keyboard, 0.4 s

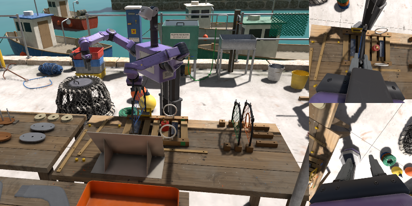R -574 688 1973, 0 100 0, -58 0 82, 50. L -122 662 1450, 12 86 49, 97 0 -23, 15. Base. Camera 1033, -1 46 89, 100 2 0

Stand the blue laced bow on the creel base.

L> a59 f37 w59 q5 j1 x15
